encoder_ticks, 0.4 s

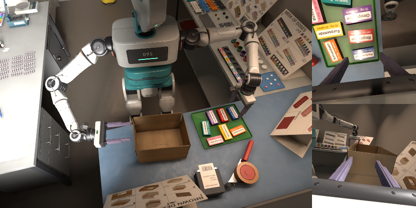R joints 43 59 -65 86 -13 65 -109, 444 -138 162, 2 100 0, 100 -2 -1, 76. L joints 64 97 -75 111 -91 79 -68, 325 498 81, 0 0 -100, -99 -14 0, 102. Torso joints 379. Base. Camera 886 -30 1086, -54 5 -84, 11 99 -1
2542,2724,1304,3027,1896,2792,804,76,2774,3153,1200,3310,1016,2948,1278,102,379,0,0,2048

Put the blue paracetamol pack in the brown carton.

2542,2724,1304,3026,1896,2792,805,76,2736,3132,1166,3291,988,2882,1298,102,379,0,0,2048
